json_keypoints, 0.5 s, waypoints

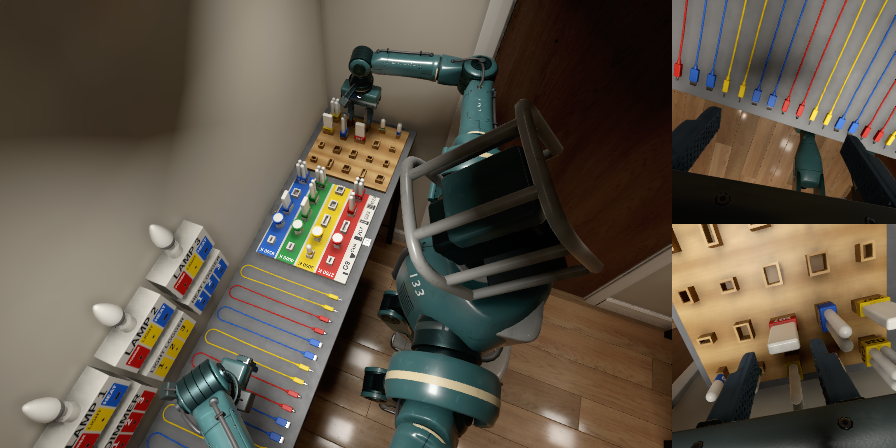R 367 -544 127, 0 0 -100, 99 -11 0, 48. L 394 314 234, 0 0 -100, 0 -100 0, 110. Base. Camera 169 322 1045, 16 -46 -87, -96 -27 -4
{"right": {"points": [367.6, -544.2, 247.5, 333.7, -540.5, 127.5, 401.0, -548.1, 127.4]}, "left": {"points": [393.9, 313.9, 353.8, 393.9, 248.9, 233.8, 393.9, 378.9, 233.8]}, "base": [0.0, 0.0, 0.000]}

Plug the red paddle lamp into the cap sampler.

{"right": {"points": [367.2, -541.8, 169.6, 333.9, -539.3, 49.5, 401.2, -546.9, 49.7]}, "left": {"points": [394.1, 313.6, 353.7, 394.1, 248.6, 233.7, 394.1, 378.6, 233.7]}, "base": [-0.1, 0.1, 0.000]}
